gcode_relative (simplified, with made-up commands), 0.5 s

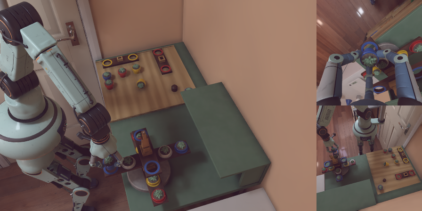R 315 -328 180, 0 0 -100, 86 51 0, 40, tips 0 -27 146, 24 14 146, -26 15 146. Base. Camera 473 -900 1130, 4 65 -76, 99 -11 -4

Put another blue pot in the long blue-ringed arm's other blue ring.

G91 G1 X-0.3 Y-0.1 Z-36.5 A0.0 B0.0 C0.0 S26.4
M100 (thumb) 0.0 -15.3 7.6
M100 (index) 20.8 11.3 13.9
M100 (middle) -20.8 11.3 12.9
